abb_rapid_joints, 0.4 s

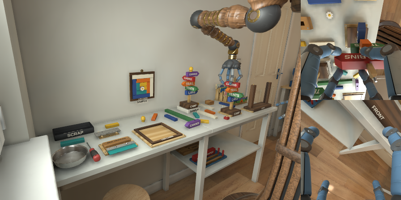R joints 60 -17 14 115 43 -92 14, 324 -542 819, 63 9 -77, 12 -99 -1, 195, tips 0 -110 179, 109 0 179, 0 109 179, -109 0 179. L joints 4 99 -111 95 100 -71 142, 570 -136 1074, -5 6 -100, -57 -82 -2, 71, tips 0 45 179, 45 0 178, 0 -45 179, -45 -1 179. Torso joints 475. Base. Camera -489 990 1309, 89 -37 -26, -39 -92 1
T_ROB_R: MoveAbsJ [60.2,-16.6,14.3,115.5,43.2,-91.6,13.7], vmax, fine, tool0;
T_ROB_R: g_MoveTo 195.4;
T_ROB_R: Set_thumb [0.0,-109.6,178.9];
T_ROB_R: Set_index [109.4,0.0,179.0];
T_ROB_R: Set_middle [0.0,109.4,179.0];
T_ROB_R: Set_ring [-109.4,0.0,179.0];
T_ROB_L: MoveAbsJ [4.0,99.0,-111.4,95.3,100.3,-71.4,142.2], vmax, fine, tool0;
T_ROB_L: g_MoveTo 70.7;
T_ROB_L: Set_thumb [0.0,45.4,178.7];
T_ROB_L: Set_index [44.9,0.2,178.4];
T_ROB_L: Set_middle [-0.3,-44.9,179.0];
T_ROB_L: Set_ring [-45.1,-0.7,179.0];
Set_torso [474.5];
Set_base [0.0,0.0,0.0];

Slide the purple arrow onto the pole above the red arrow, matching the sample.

T_ROB_R: MoveAbsJ [60.2,-16.7,14.3,115.5,43.2,-91.6,13.7], vmax, fine, tool0;
T_ROB_L: MoveAbsJ [5.9,100.7,-109.4,97.0,101.0,-72.6,142.0], vmax, fine, tool0;
T_ROB_L: g_MoveTo 72.1;
T_ROB_L: Set_thumb [0.0,44.8,178.3];
T_ROB_L: Set_index [44.8,0.2,178.0];
T_ROB_L: Set_middle [0.3,-46.1,179.2];
T_ROB_L: Set_ring [-45.7,-0.6,179.2];
Set_base [0.0,0.1,0.0];
